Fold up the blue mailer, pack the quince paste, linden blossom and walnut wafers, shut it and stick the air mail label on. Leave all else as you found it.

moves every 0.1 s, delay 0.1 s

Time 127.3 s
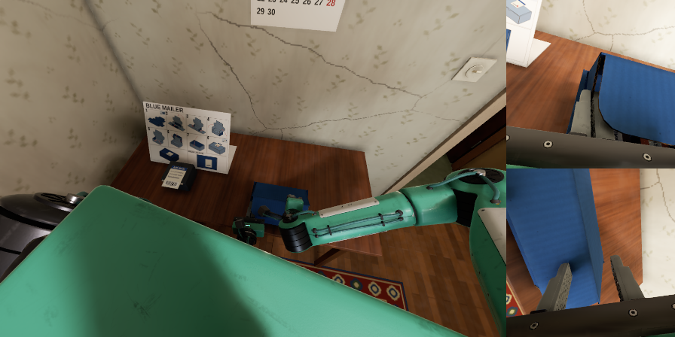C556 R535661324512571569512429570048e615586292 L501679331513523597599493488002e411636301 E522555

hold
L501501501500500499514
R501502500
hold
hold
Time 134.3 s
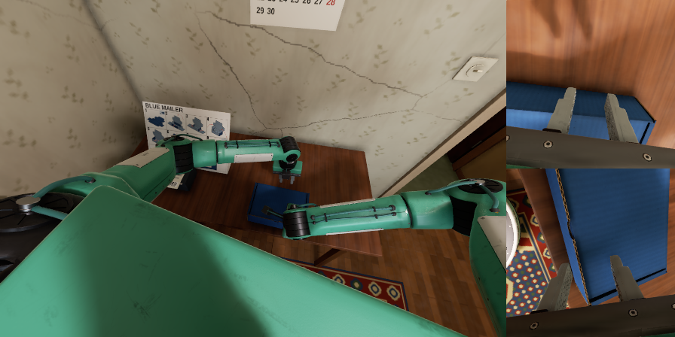C556 R539679316505593535525464590047e623586285 L536679360509600501596492475036e441609340 E522555

R554486506487522515500 L447479485506513508500e450480505
R555487506487522516500 L443485483505512508500e447482500
R555487505488522516500 L441488481505512507500e446483496
R555486505487522515500 L440488482505512507500e446480494
R555487505487522515500 L439490485505512508500
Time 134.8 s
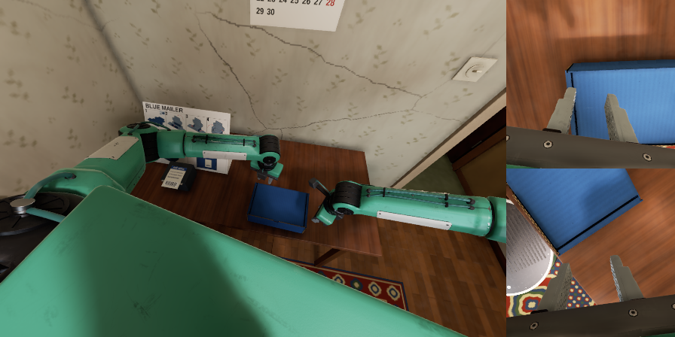C556 R567670318488598514565497576047e647575264 L506668351498599512588507453036e415599340 E522555

R551488505488520514500 L439493489506512508500
R533493503493513509500 L437496493506512508500
L436499497505512507500
L436501500505511507500
L437502501506511507500e450469473
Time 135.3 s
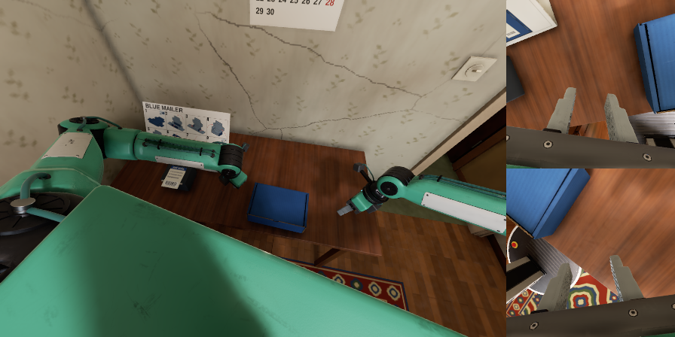C556 R584665320475597505580518558047e652572254 L472665346489597524573524436036e387588330 E522555

L437501502506512508500
L442501502505511507500
L464501501503507505500
hold
hold
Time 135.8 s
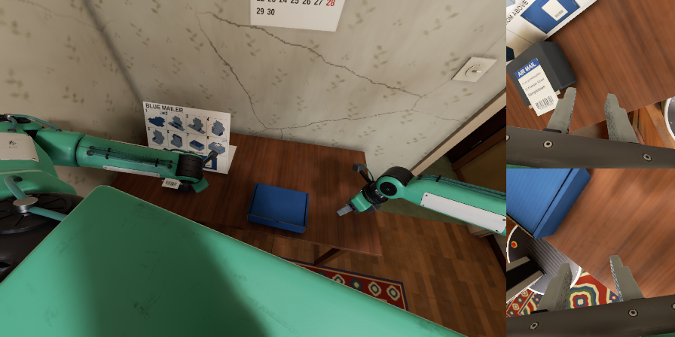C556 R584665320475597505580518558047e653572254 L446665347484593534558537427036e372577319 E522555

R502502502499500501500
hold
R501501500500500500500 L501501500
hold
hold
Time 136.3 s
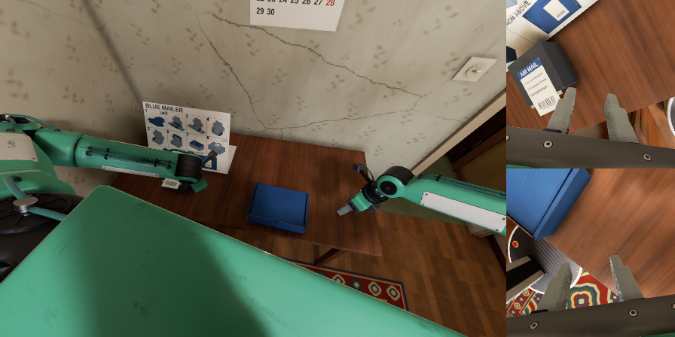C556 R584665320475597505580518558047e653572254 L446665346484593534558537427036e372577319 E522555

L483505503504510504500
L464509506508521507500
L455510505509525509500
L456510505509525509500
L457511506510525510500
